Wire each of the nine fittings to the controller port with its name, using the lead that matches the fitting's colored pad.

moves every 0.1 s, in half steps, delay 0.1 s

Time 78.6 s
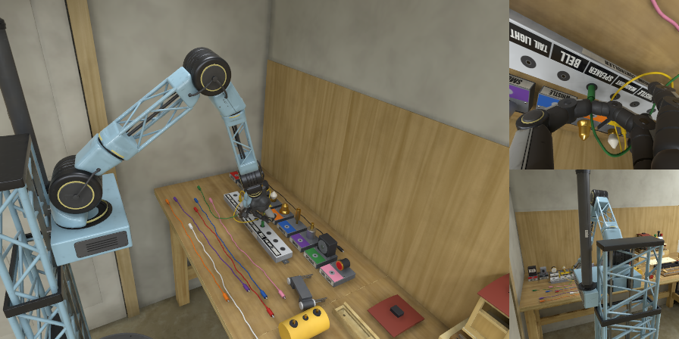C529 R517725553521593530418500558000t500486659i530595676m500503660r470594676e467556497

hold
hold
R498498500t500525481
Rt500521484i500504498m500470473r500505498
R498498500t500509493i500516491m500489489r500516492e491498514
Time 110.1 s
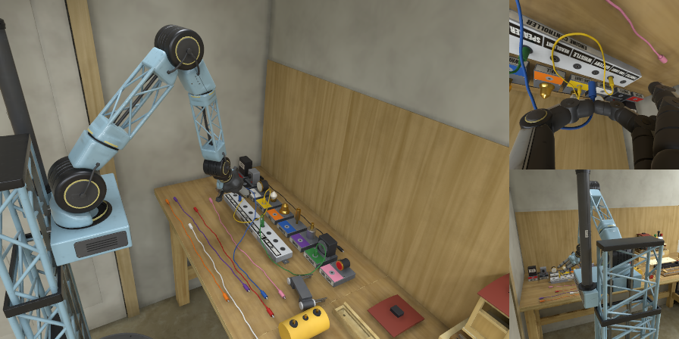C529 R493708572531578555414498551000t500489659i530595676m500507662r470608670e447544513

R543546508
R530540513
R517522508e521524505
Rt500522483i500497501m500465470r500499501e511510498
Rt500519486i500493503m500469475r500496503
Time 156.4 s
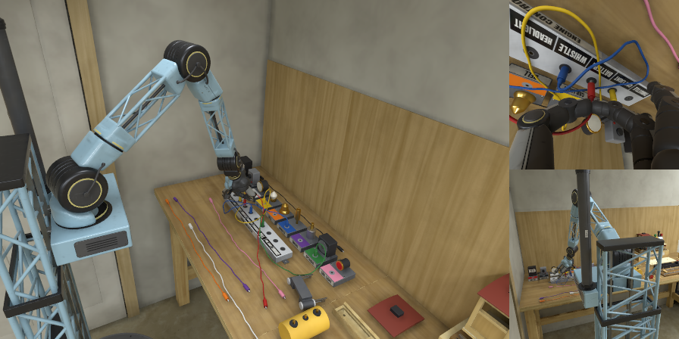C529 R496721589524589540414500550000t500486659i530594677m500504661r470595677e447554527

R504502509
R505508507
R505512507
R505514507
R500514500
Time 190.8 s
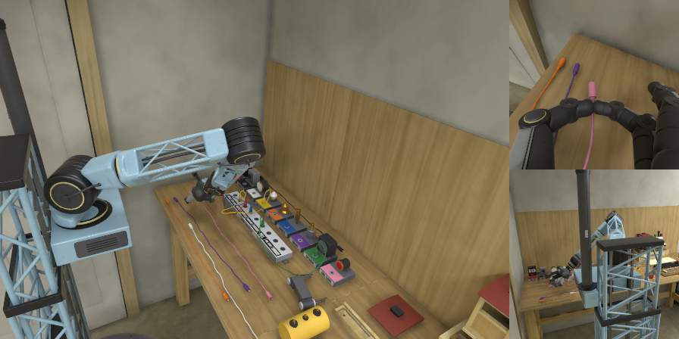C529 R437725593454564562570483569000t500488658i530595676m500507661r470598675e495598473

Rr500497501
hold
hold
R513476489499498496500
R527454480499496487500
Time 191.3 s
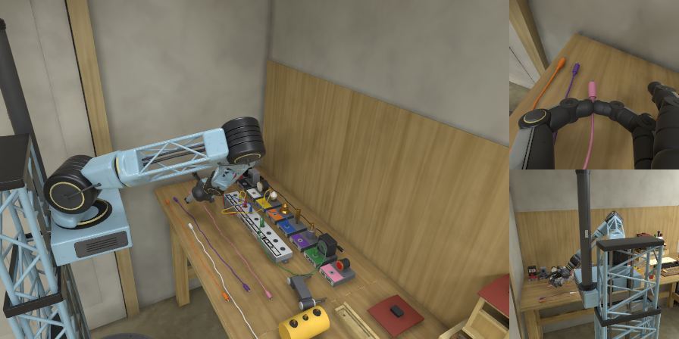C529 R437724592454564562570483570000t500488658i530595676m500507661r470595676e495596473

R537450472497490477500t500514491m500478485
R537464472497486469500t500512492m500480486
R541474474496484464500t500514491m500478485
R539478472496484464500t500516489m500475481
R538480470496484464500t500513491i500498501m500479485r500498501
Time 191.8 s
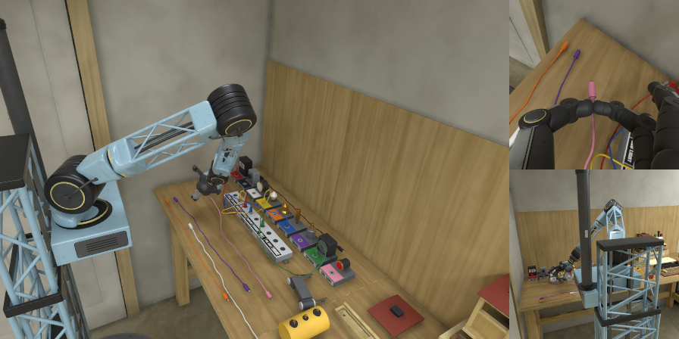C529 R448715585466576556555468577000t500488658i530595676m500507661r470595676e484572475

R537482472496482464500t500515490i500499501m500476483r500499500
R537484472495482466500t500514491m500478485
R537484474495482466500t500516489m500475481
R535486473495482466500i500499500
R533486473495480466500t500514491m500478485r500499501
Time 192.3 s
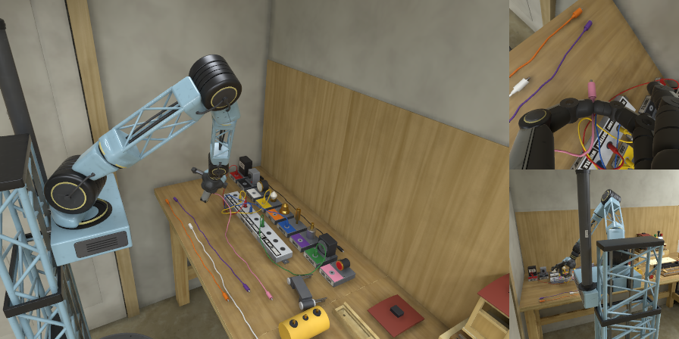C529 R457711578482585550531457585000t500488658i530594677m500507661r470594676e473556479

R535488471495480466500
R535488471495478466500t500515490m500476483r500500501
R535488471495478466500t500513492m500480486
R534488469495478468500t500515490i500501500m500476483r500501499
R536490469495478468500t500514491m500478485
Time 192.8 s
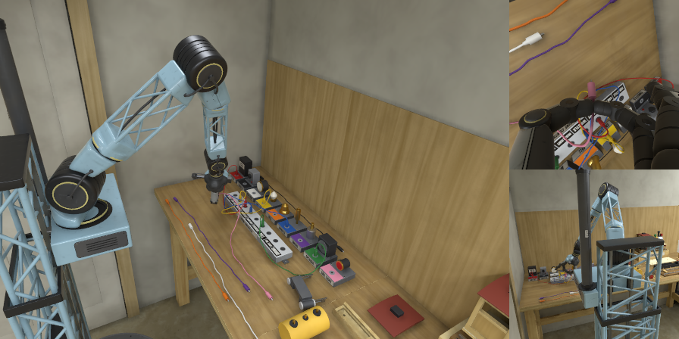C529 R466708570498589545501455589000t500488659i530593677m500507661r470594677e463545482

R536492467495478468500t500516489m500474481
R537492465496476470500t500518487m500471477
R537492465496476470500e486484491
R542492460496476470500e491488486
R542494460496474470500t500521485m500468474e493490484
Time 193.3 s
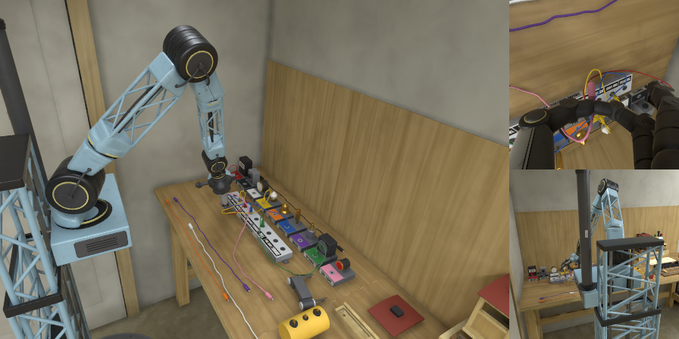C529 R477706561513589544471461587000t500489659i530594677m500507661r470594676e458540481

R544494459496474470500t500523483m500466470
R547496455496474470500t500525481m500463466
R550496450498474473500
R553496447498472473500
R558496442498472473500
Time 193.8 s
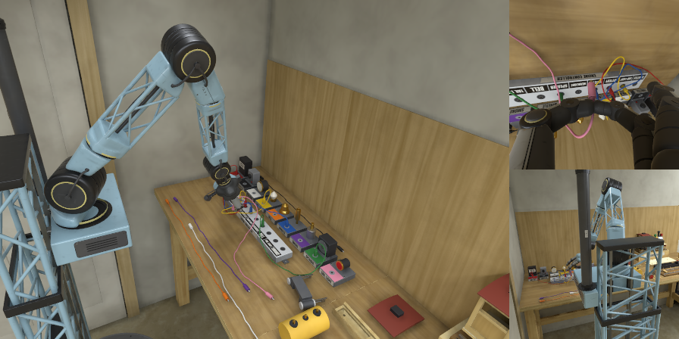C529 R489705550524585546442474578000t500489659i530594677m500507661r470594676e459540472

R563496441498472473500
R568496436498472475500
R576498429499472475500e527524401
R582504427499474477500e530534394
R586512429499476477500e532544396
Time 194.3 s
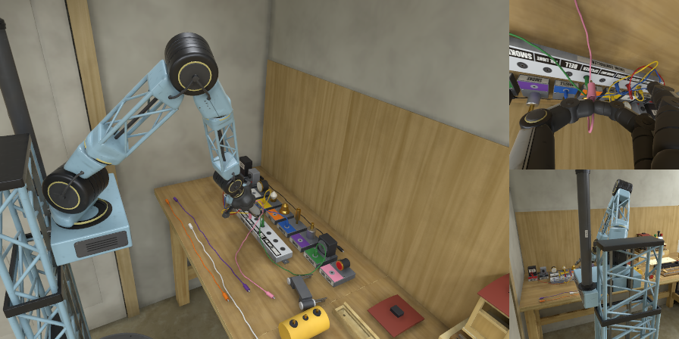C529 R507704533530580552421490560000t500489659i530594677m500507661r470594676e465544452

R587524444498480481500
R581536459497484485500
R570544481
R556548498
R541544509500500500500
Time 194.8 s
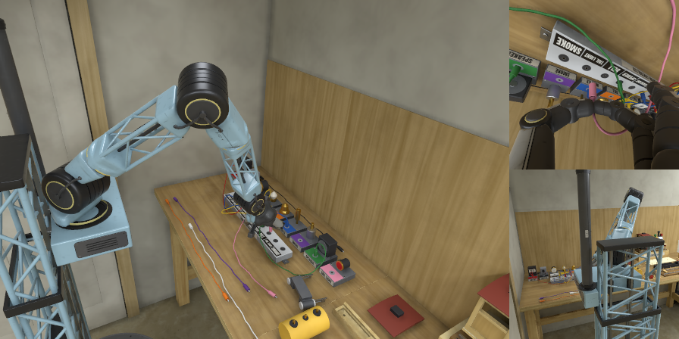C529 R526713524531578554414500550000t500489659i530594677m500507661r470594676e475559438

R528538513
R515522507
Rt500522483m500465470
Rt500520485i500498501m500468474r500498501
Rt500517488i500494502m500472479r500493503
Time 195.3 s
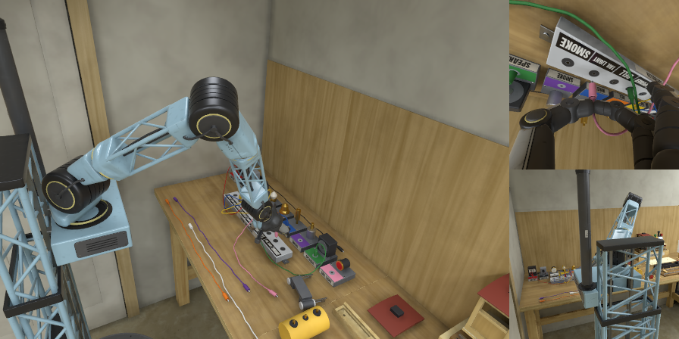C529 R530718526531578554414500550000t500489659i530594677m500507661r470594676e479564439

Rt500514491i500495502m500477484
Rt500513491i500498500m500479485r500498501
R498506502i500502499r500503499
R497518503i500504498r500504498
R498524508r500504498
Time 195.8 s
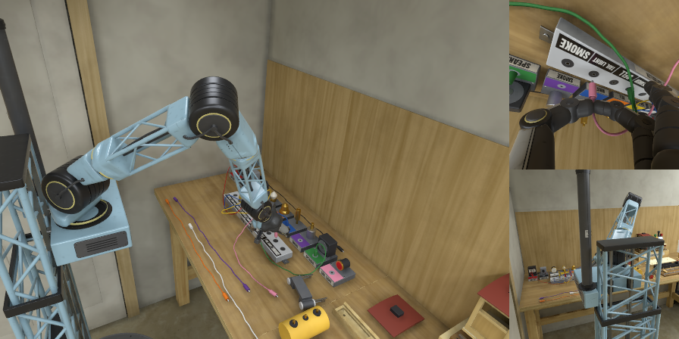C529 R530720526531578554414500550000t500489659i530591678m500507662r470591678e479565440

R500518510i500503499
R504512509
R506512510r500501500
R506514508
R504514501
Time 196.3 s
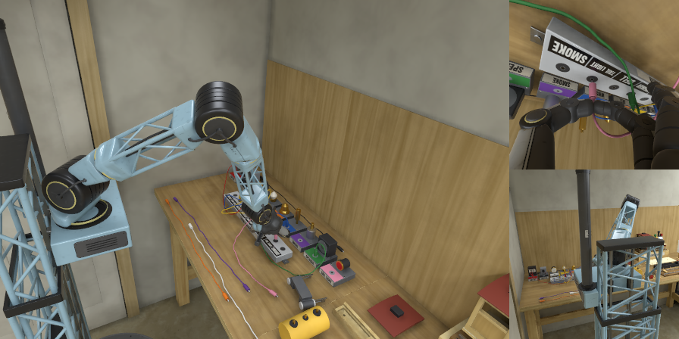C529 R531723529531578554414500550000t500489659i530594676m500507661r470595676e482568443

R501514496t500515489m500475482
Rt500518488i500501500m500472479
R500512500t500520486m500469476
Rt500522484m500466473
Rt500524482m500464469
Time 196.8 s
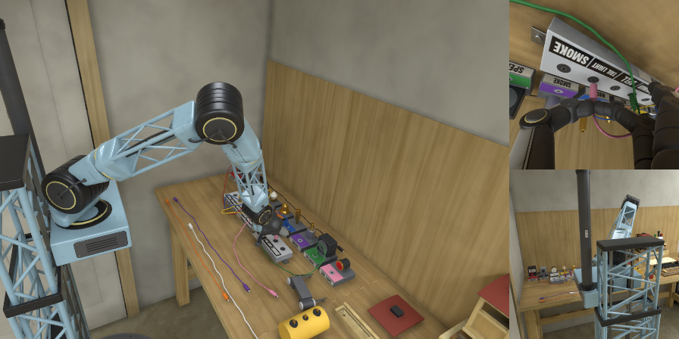C529 R531724528532578554414500550000t500489659i530595676m500507661r470595676e482568443

Rt500525481i500499500m500463467
R500508500
R500502500
R500494500
R497490497
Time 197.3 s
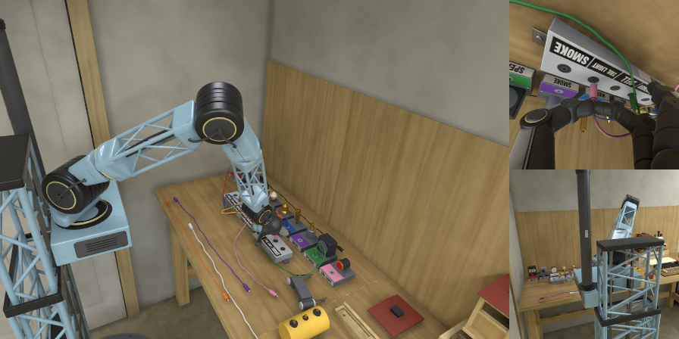C529 R531723528531578554414500550000t500489659i530594676m500507661r470594676e481567443

R495488495t500524481
Rt500521484i500498501m500467473r500497501
R498496498t500518487i500492503m500470478r500493503
Rt500515489m500475482r500492503
Rt500512492i500496501m500479487r500496502
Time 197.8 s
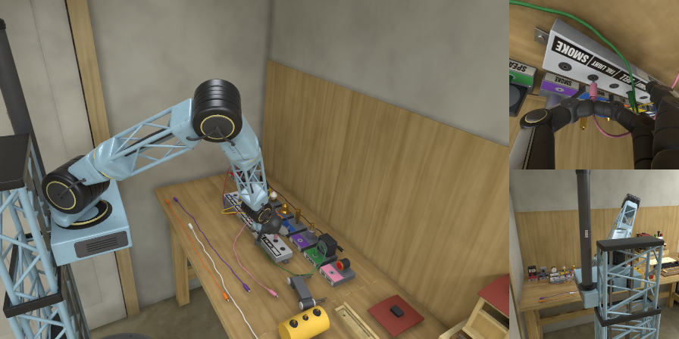C529 R530722527531578554414500550000t500489659i530588679m500506661r470589679e480566442

Ri500502499r500501499
Ri500505498m500479486r500504498
Ri500505498r500505498
Ri500504499
R500500498i500503499r500503499
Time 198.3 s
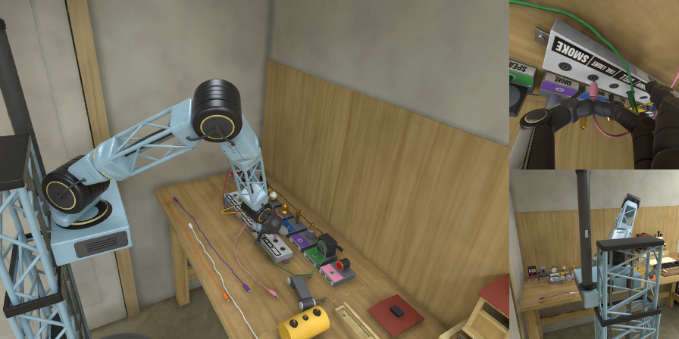C529 R530722527531578554414500550000t500489659i530592677m500506661r470593677e480566442

R498500491
R497500487
R499502494
R503508505
R508512512e510516502
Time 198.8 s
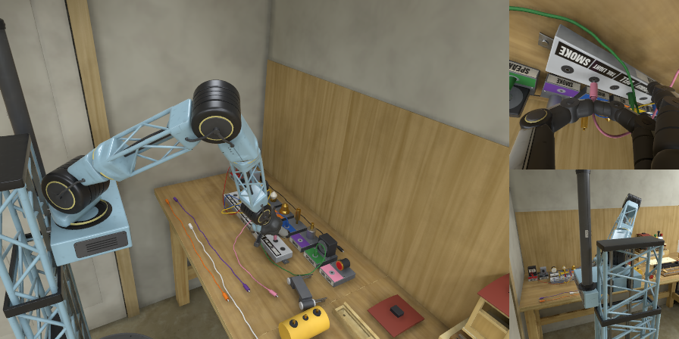C529 R530722526531578554414500550000t500489659i530594676m500506661r470594677e480566441

R508514512e511516505
R505512505
R500512502
Rt500515489m500476483
Rt500517488m500473480
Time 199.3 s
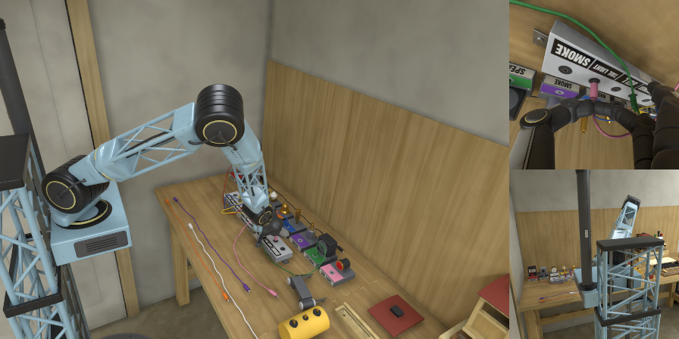C529 R531724527532578554414500550000t500489659i530594676m500506661r470594677e482569441

Rt500519485m500470476
Rt500522484m500467473
Rt500524481m500463468
R502506502491500504500m500463467
R503506505478500514500
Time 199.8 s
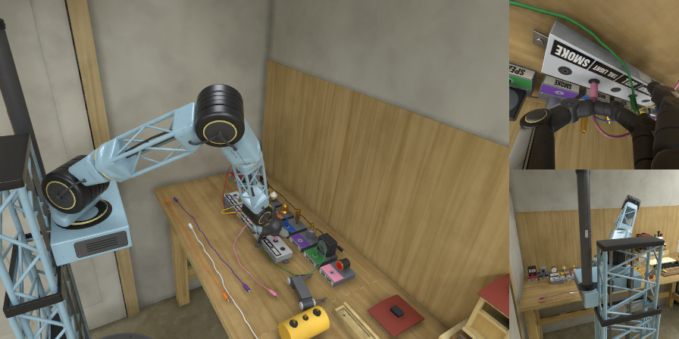C529 R531725527531579553414500550000t500489659i530594676m500506661r470594677e482568443

R502504509467500519500
R502502509464500523500
R501506506472500516500
R502514502484500509500
R500522498
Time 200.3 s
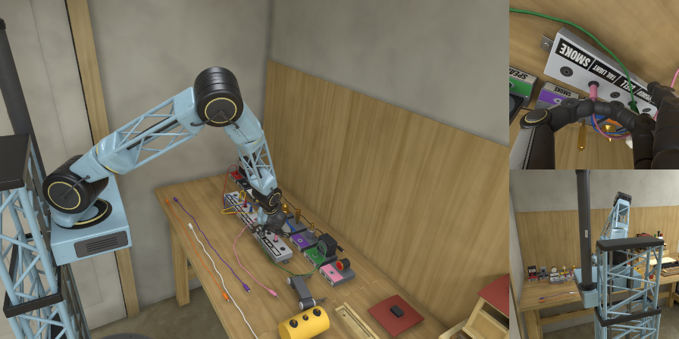C529 R531725528520592534413500550000t500489658i530594676m500506660r470594676e479562459

R498530500
R498532500m500463468
hold
R498516502m500463469
R498506502
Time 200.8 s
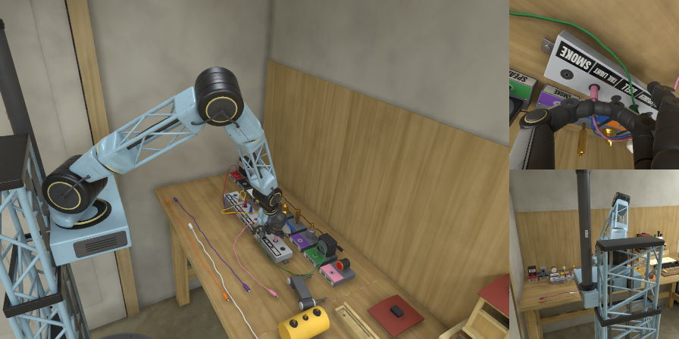C529 R531726528520592533413500550000t500489658i530594676m500506660r470594676e480562460

R498498502
R500492500
R500492500
Rt500523482m500465470
Rt500520485i500498501m500469475r500498501
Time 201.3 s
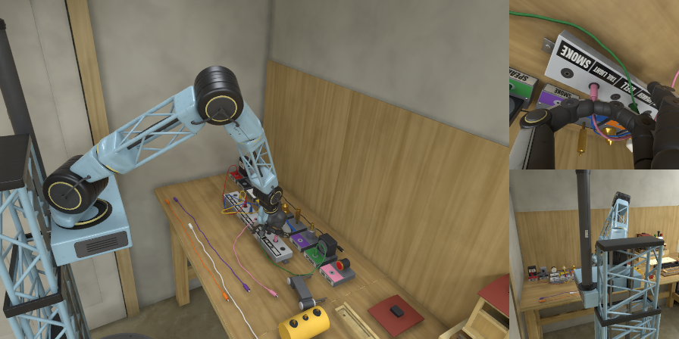C529 R531725528519592533413500550000t500489659i530594677m500506660r470594676e479562460

Rt500521484i500499500m500467473r500499500
Rt500523482m500465469
Rt500524481i500502499m500464468r500501499
Rt500516487i500511495m500475479r500510495
R500500500t500501496i500520489m500496494r500521489
Rt500491499i500523486m500511499r500524486
Rt500490500i500519487m500513500r500521485
R498498500t500491501i500514489m500513501r500514489
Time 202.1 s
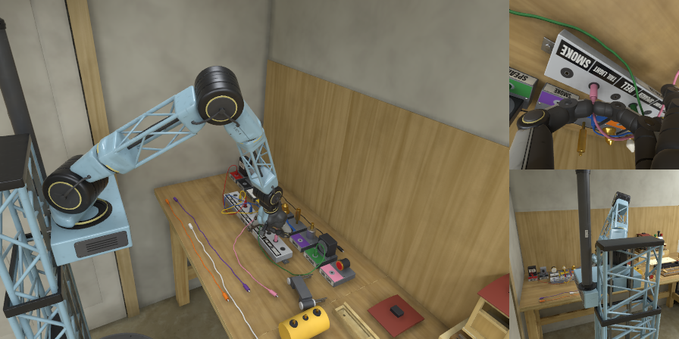C529 R531725528519592533413500550006t500484657i530617663m500513659r470618663e479562460

R497498495t500496501m500506501r500507494
R492494480m500501500
R488490462
R491488441
R500488426
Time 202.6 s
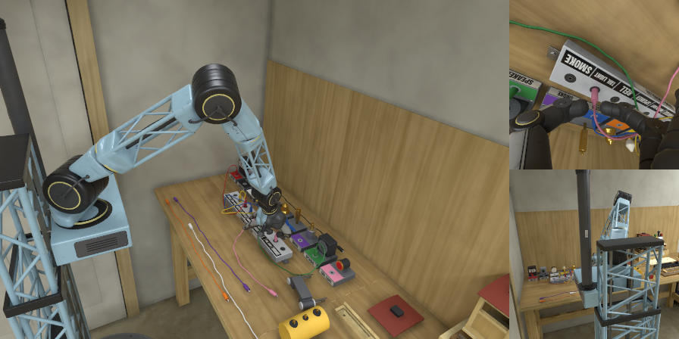C529 R529723521519592533413500550016t500480658i530624657m500519660r470624657e477559454

R509490414
R515486409
R509468414
R502446427
R492426445
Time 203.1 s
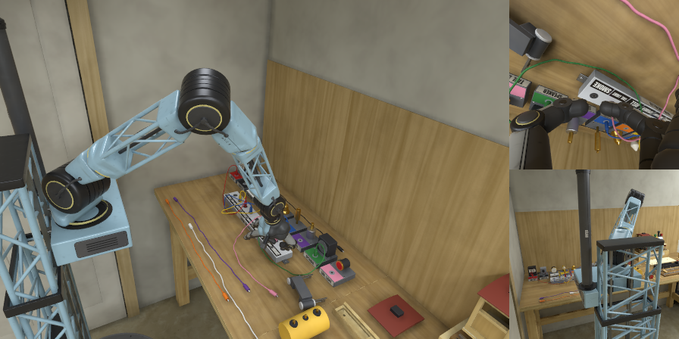C529 R532716500519592533413500550016t500480658i530624657m500518660r470624657e471557431

R485420460
R481436467492494500500
R480462469484486500500
R485490476477480501500
R488506481473474500500e498476561
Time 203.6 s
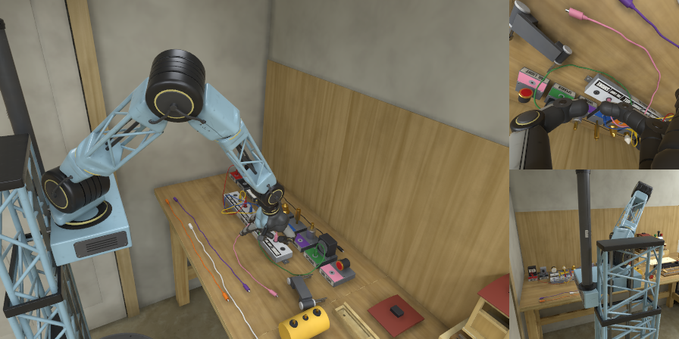C529 R527703491517595526410505542016t500480658i530624657m500518660r470624657e461547426

R491510484469472499500e503478577
R491510488469472499500
R492510488469474499500
R492510488468474497500
R492510490468472497500
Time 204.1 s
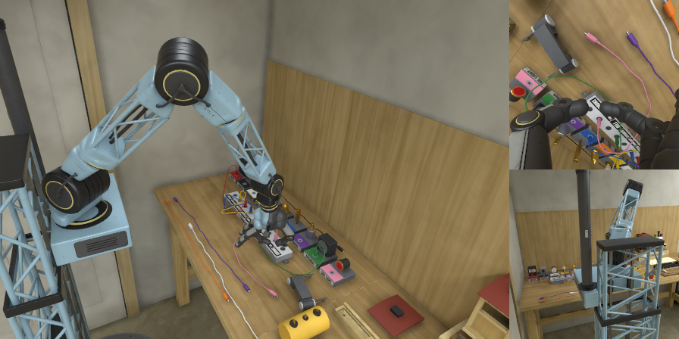C529 R525706486515599505402514517016t500480658i530624657m500518660r470624657e462542444

R494510492467472499500
R494510488467474499500
R494510488468474497500
R494508492468472497500
R492508492467472499500
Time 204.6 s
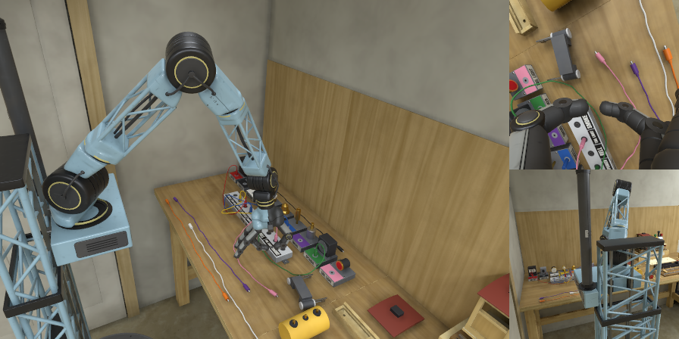C529 R523708483518597482402516488016t500480658i530624657m500518660r470624657e462542462

R494510490469474499500
R494512492470474497500
R494510492470472497500
R494510492468472497500
R494510490468474497500
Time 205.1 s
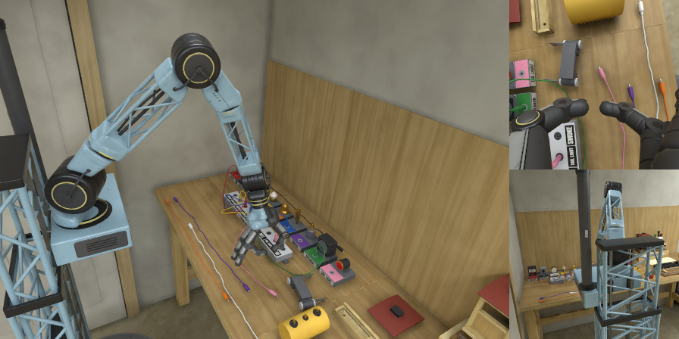C529 R522710480526589463408511461016t500480658i530624657m500518660r470624657e463544477

R494512490470474497500
R494512492470472497500
R494512490470472497500
R492514490470472497500e512528546
R492514490472470498500
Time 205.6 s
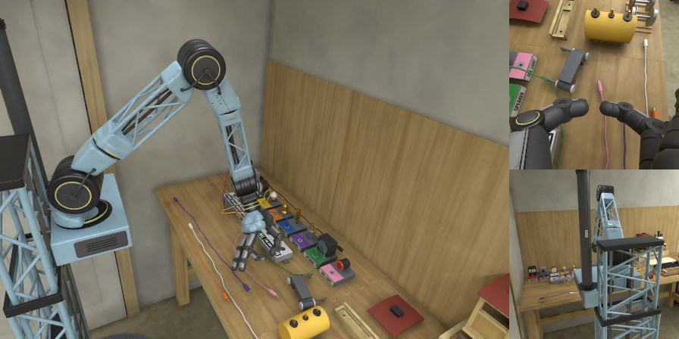C529 R521713477539577450421500439016t500480658i530624657m500518660r470624657e465550490

R494516488472470498500
R492518490472472498500
R492526490474474496500
R491536486480478497500
R492548488488488499500
